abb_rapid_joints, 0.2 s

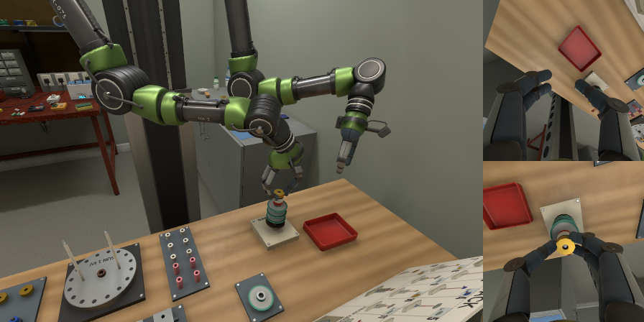R joints -53 19 73 22 -58 144, 396 246 156, 0 -1 -100, -13 -99 1, 18, tips 0 -17 144, 12 16 146, -12 20 146. L joints 42 3 104 42 -107 96, 418 429 219, 0 0 -100, 57 -82 0, 36, tips 0 27 146, 12 -26 147, -12 -26 147. Torso joints 830. Base. Camera 821 -75 561, -78 37 -51, 41 91 3
T_ROB_R: MoveAbsJ [-52.5,18.8,72.8,21.8,-58.1,143.8], vmax, fine, tool0;
T_ROB_R: g_MoveTo 17.8;
T_ROB_R: Set_thumb [0.0,-17.0,144.1];
T_ROB_R: Set_index [11.5,16.3,145.7];
T_ROB_R: Set_middle [-11.5,19.5,145.7];
T_ROB_L: MoveAbsJ [41.8,3.1,104.0,41.8,-107.4,96.2], vmax, fine, tool0;
T_ROB_L: g_MoveTo 35.6;
T_ROB_L: Set_thumb [0.0,26.8,145.5];
T_ROB_L: Set_index [11.5,-25.8,146.6];
T_ROB_L: Set_middle [-11.5,-25.8,146.6];
Set_torso [830.4];
Set_base [0.0,0.0,0.0];

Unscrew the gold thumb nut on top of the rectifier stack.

T_ROB_R: MoveAbsJ [-49.6,22.7,67.2,36.6,-72.3,111.9], vmax, fine, tool0;
T_ROB_R: g_MoveTo 2.8;
T_ROB_R: Set_thumb [0.0,13.2,127.1];
T_ROB_R: Set_index [11.5,-7.5,134.7];
T_ROB_R: Set_middle [-11.5,-4.2,135.8];
T_ROB_L: MoveAbsJ [41.7,3.0,104.1,41.8,-107.4,96.2], vmax, fine, tool0;
T_ROB_L: g_MoveTo 35.4;
T_ROB_L: Set_thumb [0.0,26.7,145.1];
T_ROB_L: Set_index [11.5,-25.7,146.2];
T_ROB_L: Set_middle [-11.5,-25.7,146.2];
Set_base [0.0,-0.1,0.0];
